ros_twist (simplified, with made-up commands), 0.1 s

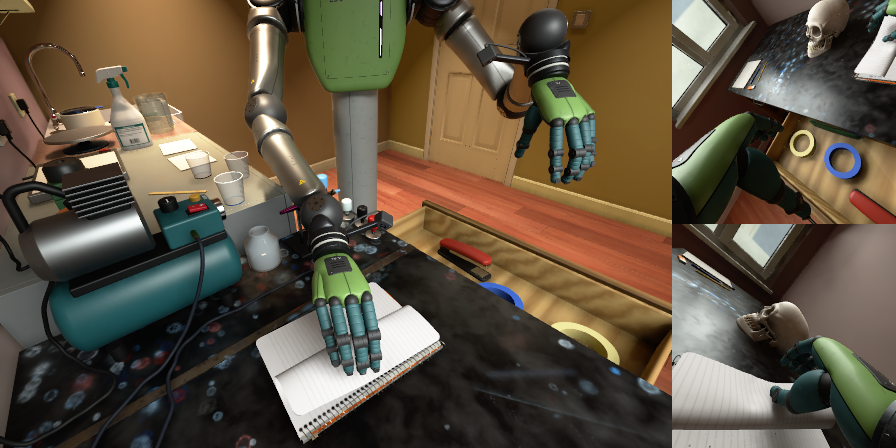R 806 -67 813, 53 9 -85, 83 14 53, 34, tips 18 36 125, 21 85 125, 4 85 125, -12 86 122, -27 84 111. L 562 276 964, 0 0 -100, -100 -2 0, 96, tips 15 12 123, 21 -106 124, 4 -106 125, -13 -107 122, -28 -104 102. Camera 1075 -91 1189, -85 0 -53, 4 100 -6

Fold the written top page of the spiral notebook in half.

right_twist: {linear: {x: -0.004, y: -0.002, z: -0.045}, angular: {x: 0.00, y: 0.00, z: 0.00}}
right_gripper: {position: 0.034}
right_thumb: {thumb_x: 0.000, thumb_y: 0.000, thumb_z: 0.000}
right_index: {index_x: 0.000, index_y: 0.000, index_z: 0.000}
right_middle: {middle_x: 0.000, middle_y: 0.000, middle_z: 0.000}
right_ring: {ring_x: 0.000, ring_y: 0.000, ring_z: 0.000}
right_little: {little_x: 0.000, little_y: 0.000, little_z: 0.000}
left_twist: {linear: {x: 0.000, y: 0.000, z: 0.000}, angular: {x: 0.00, y: 0.00, z: 0.00}}
left_gripper: {position: 0.096}
left_thumb: {thumb_x: 0.000, thumb_y: 0.000, thumb_z: 0.000}
left_index: {index_x: 0.000, index_y: 0.000, index_z: 0.000}
left_middle: {middle_x: 0.000, middle_y: 0.000, middle_z: 0.000}
left_ring: {ring_x: 0.000, ring_y: 0.000, ring_z: 0.000}
left_little: {little_x: 0.000, little_y: 0.000, little_z: 0.000}
